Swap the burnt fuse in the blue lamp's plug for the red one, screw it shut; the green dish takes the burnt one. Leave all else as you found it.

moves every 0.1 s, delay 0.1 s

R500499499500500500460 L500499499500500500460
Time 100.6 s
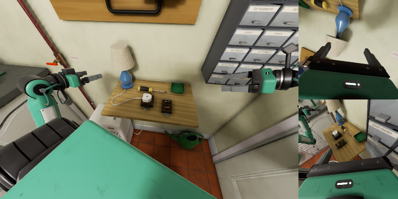C548 R580568334426546548559511580110e636606242 L428575360547532582412515545110e395641275

R497500499500500500460 L500499499501501501460
R492503500500499499460 L501498499502502502460
R482507501500497498468 L504496498503504503468
R472510502500496497500 L508494497505507506500
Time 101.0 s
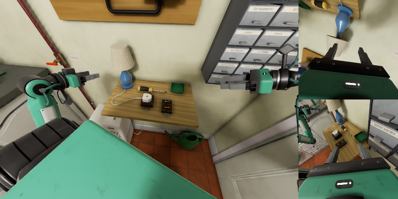C548 R577569334426547547558511581053e636606242 L429575360548531582412512547059e394641276

R463514504500495496500 L510493496507509509500
R457518505500494495500 L512492496509511510500
R454519505499494495500 L512491496510512511500
R452519505499494495500 L512491495510513511500
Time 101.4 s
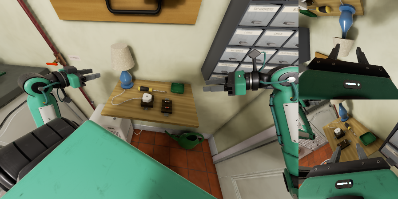C548 R558577336425553540551508586050e629608251 L434572359557529577421492561055e392639278

R453519505500493495500e478505524 L512491495509512511500
R453519504500493495500e477505524 L513491495509512511500
R455519506499493495500e477503524 L513491495509512511500
R457518508500493495500 L513491495510512511500
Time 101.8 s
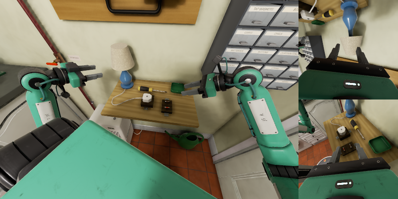C548 R537586339426559532542505591050e620610262 L439568357566530569437470572055e388635282

R460518514500493494500 L513491495510512511500
R465517522500493494500 L512492495509512510500
R470517529499492494500 L512492495509512511500
R475516535499491493500 L512492495509512511500
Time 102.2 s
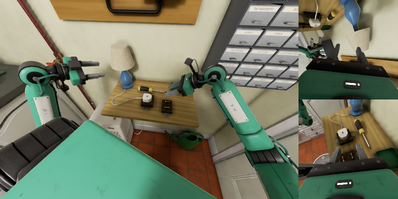C548 R521594349428566522532502595050e609606274 L445565356572532561457451576055e384631287

R477515538500491493500 L513492495510513511500
R478515539500492493500 L512492495510513511500
R479514537500492493500e463479528 L511492495509511510500
R482512532500493494500e463480525 L510493495507509509500
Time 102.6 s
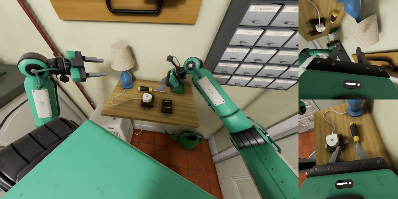C548 R511601366433574512518500598050e594597287 L450562354577536552481435574055e380625293

R487509524500495496500 L508495495506508507500
R492505515500497497500 L505496496504505504500
R497502507 L503497497502502502500
hold
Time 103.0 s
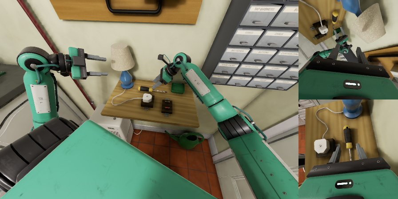C548 R506604373436577508513501599050e586592292 L452561353579539548491430571055e379622295

hold
R500499499
L500499499
hold
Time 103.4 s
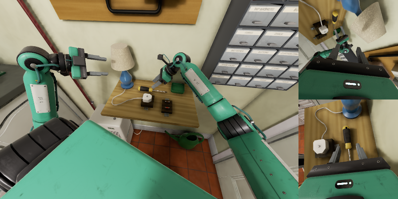C548 R506605374436577508513500599050e585592292 L452561353578539548492430571055e379621296

hold
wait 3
R501498498 L501498497
R501497498
hold
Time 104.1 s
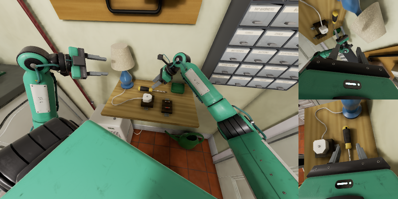C548 R507604374436577508513500599050e585592292 L452561353578539548492430571055e379621296

hold
R500500499500499500496
R499502499
R497504498
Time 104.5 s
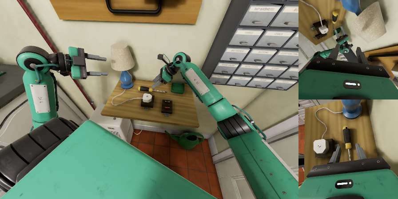C548 R506604374436577508512500599046e585591292 L452561353578539548492430571055e379621296

R493509498500501500500
R491514499
R491517499501501500500
R491517499
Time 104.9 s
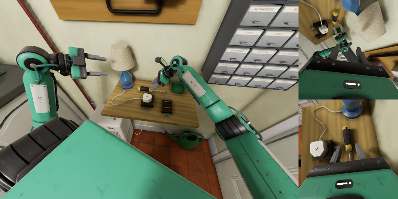C548 R503611374437577509513500599046e583594292 L452561353578539548492430571055e379621296

R493514498
R497510499
R499506499
R499503499
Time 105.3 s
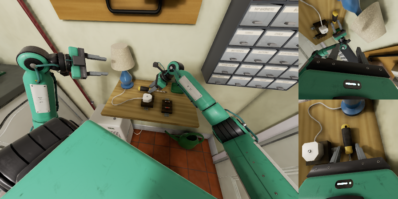C548 R501616374436577509514500599046e582597291 L452561353578539548492430571055e379621296

hold
hold
R501498498500500500460
R501498498500500500460
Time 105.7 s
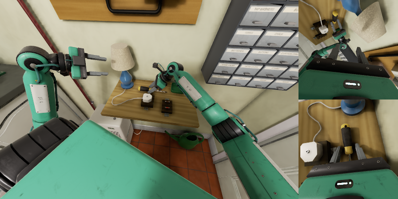C548 R500616374436577509514500599042e582597291 L452561353578539548492430571055e379621296

R500499499500500500460
R500500499500500500474
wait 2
R500496499 L501498498501502501500
R501491498 L503497497502503502500
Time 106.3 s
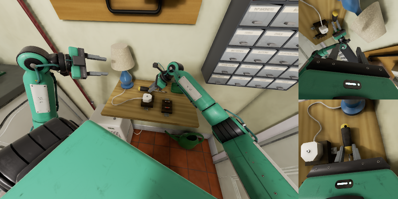C548 R501616374437577509514500599025e582597291 L452561353579539548492430571055e379621296

R502483498 L506495496504505505500
R503477497500500501500 L508494495507508508500
R501471494501499504500 L510493495508510509500
R499469491502497507500 L511493494509512510500
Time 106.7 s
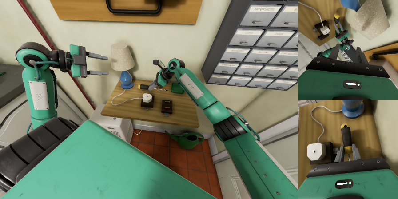C548 R501609373436576509514500599025e584594292 L455560352579543543505424565055e376615300

R496470488502495510500e500505498 L512493494510512511500
R492471486502494513500 L512492494510512511500
R489473484503493515500 L511492494509512511500
R489473484504493515500 L511493493509512511500
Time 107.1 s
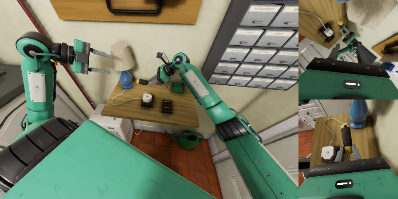C548 R499596368424564506506498600025e584597290 L460557350579550535529419551055e372605306

R489474483503492516500 L511493494509512511500
R489473482503492516500 L511492494510512511500
R490474482503493516500 L511492494510512511500
R490473482503493516500 L511493494509512511500
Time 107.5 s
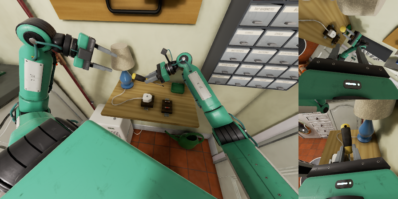C548 R494585361410544499496494600025e582603288 L465554348576559529550420532055e368591312

R490473483504493515500 L511493494509512511500
R491474483504493515500 L511492494509512511500
R492477484503493514500 L509493495509511510500
R494481487502495511500 L508494496507509508500
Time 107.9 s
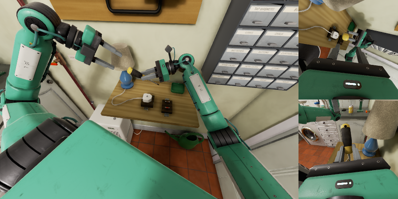C548 R490575355404526492489487599025e578607287 L469552346571567524566426513055e366578314

R496486491501497508500e498501500 L506496497505506505500
R497492494501498505500e503497501 L504497497503504503500
R499496496
R500498498
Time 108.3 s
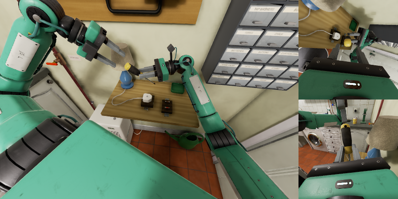C548 R488569352402514487485484598025e577609286 L471550345567571523573431500055e364568315

hold
hold
hold
L502501498
L505504499
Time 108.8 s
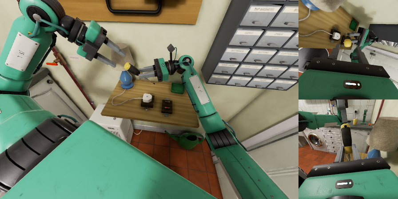C548 R488569351402513487485484597025e577609286 L471550345567571522573431500055e364568315

L509509500
L513513502
L517517503
L519519503
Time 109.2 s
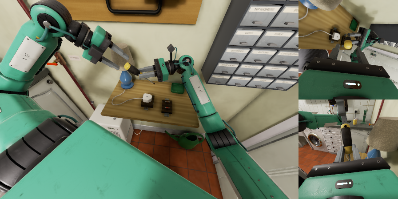C548 R488569351402513487485484597025e577609286 L476556346567571522573432500055e364566315

L518518503
L514514503
L510509502
L506504501
